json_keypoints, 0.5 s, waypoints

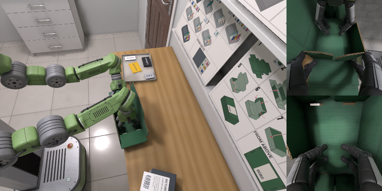R 619 -24 19, 2 0 -100, 99 11 2, 33, tips 19 -25 147, 18 25 146, -18 25 147, -18 -25 147. L 605 99 32, 7 -71 -70, -99 -10 0, 126, tips 19 77 146, 18 -76 145, -18 -56 147, -18 55 146. Base. Camera 585 -443 862, 15 57 -81, 98 -20 4
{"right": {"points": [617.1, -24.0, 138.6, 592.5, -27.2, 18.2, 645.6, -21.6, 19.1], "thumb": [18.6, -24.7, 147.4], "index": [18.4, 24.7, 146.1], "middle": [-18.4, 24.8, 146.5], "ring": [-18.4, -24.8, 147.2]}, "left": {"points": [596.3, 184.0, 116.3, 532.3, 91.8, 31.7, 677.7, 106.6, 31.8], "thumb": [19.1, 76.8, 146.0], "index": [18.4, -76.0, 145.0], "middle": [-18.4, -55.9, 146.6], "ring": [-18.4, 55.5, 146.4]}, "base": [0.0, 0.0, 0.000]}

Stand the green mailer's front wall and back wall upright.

{"right": {"points": [614.8, -24.8, 162.6, 591.0, -27.9, 42.1, 643.4, -22.4, 43.2], "thumb": [18.6, -24.7, 146.7], "index": [18.4, 25.1, 146.2], "middle": [-18.4, 25.2, 146.9], "ring": [-18.4, -29.7, 148.2]}, "left": {"points": [596.7, 182.7, 104.0, 536.1, 91.2, 19.1, 674.9, 105.3, 19.4], "thumb": [18.5, 73.5, 146.6], "index": [18.4, -67.4, 148.0], "middle": [-18.4, -56.2, 146.5], "ring": [-18.4, 55.6, 146.3]}, "base": [0.0, -0.1, 0.000]}
